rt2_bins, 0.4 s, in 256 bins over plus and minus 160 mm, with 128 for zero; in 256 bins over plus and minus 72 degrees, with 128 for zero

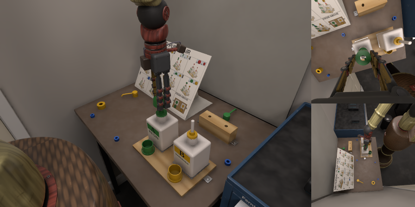R 453 263 216, 0 0 -100, -12 -99 0, 49. Base. Camera 193 -232 610, 36 72 -59, 87 -49 -8

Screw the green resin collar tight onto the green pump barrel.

0 129 128 122 127 123 128 169 128 128 128
